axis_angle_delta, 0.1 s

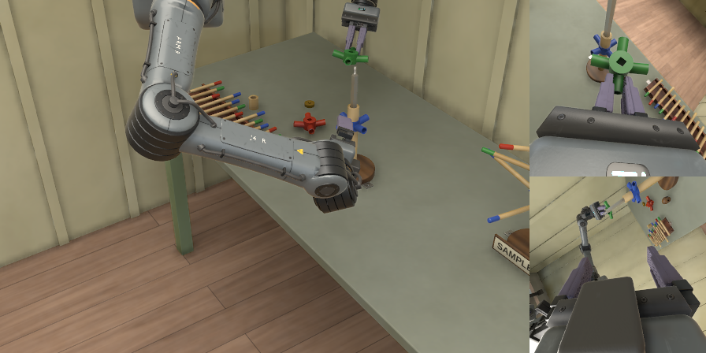R 309 -307 332, 11 98 -18, -33 -13 -93, 94. L 408 214 277, -28 -74 -62, -95 28 10, 17. Base. Camera 167 -1527 1156, 0 80 -59, 100 -2 -3

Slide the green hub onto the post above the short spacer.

right position: 0.0 0.0 0.0
left position: 0.0 -4.6 3.7; rotation: 0.21 -0.33 -0.92 6.5; gripper: 0.1
